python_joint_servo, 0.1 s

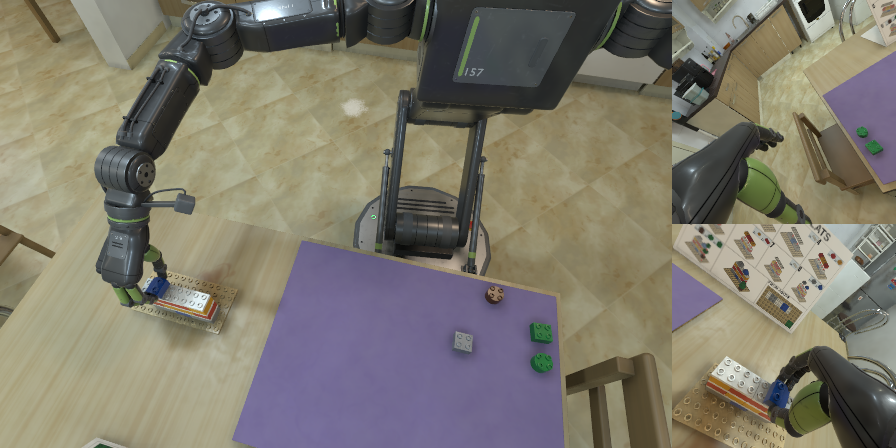R joints 76 77 -85 68 92 -43 0, 515 -593 103, 1 2 -100, 99 -17 0, 26, tips 17 26 124, 23 67 125, 6 66 125, -10 43 56, -22 41 51. L joints 84 67 -54 120 74 -93 48, 446 285 305, 0 0 -100, -100 0 0, 96, tips 15 12 123, 21 -106 124, 4 -106 125, -13 -107 122, -28 -104 102. Torso joints 359. Base. Camera 746 -232 738, -53 -7 -85, -11 99 -1
right.servo_j([1.321, 1.351, -1.483, 1.181, 1.608, -0.759, -0.006])
right.gripper.move(0.026)
right.move_thumb(0.017, 0.026, 0.124)
right.move_index(0.023, 0.067, 0.125)
right.move_middle(0.006, 0.066, 0.125)
right.move_ring(-0.010, 0.043, 0.056)
right.move_little(-0.022, 0.041, 0.051)
left.servo_j([1.466, 1.169, -0.951, 2.099, 1.296, -1.629, 0.836])
left.gripper.move(0.096)
left.move_thumb(0.015, 0.012, 0.123)
left.move_index(0.021, -0.106, 0.124)
left.move_middle(0.004, -0.106, 0.125)
left.move_ring(-0.013, -0.107, 0.122)
left.move_little(-0.028, -0.104, 0.102)
torso.move(0.359)
base.move(0.000, 0.000, 0.000)

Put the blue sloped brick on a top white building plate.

right.servo_j([1.318, 1.349, -1.482, 1.173, 1.616, -0.757, -0.017])
right.gripper.move(0.011)
right.move_thumb(0.020, 0.056, 0.114)
right.move_index(0.022, 0.051, 0.120)
right.move_middle(0.006, 0.054, 0.120)
right.move_ring(-0.011, 0.043, 0.056)
right.move_little(-0.021, 0.041, 0.052)
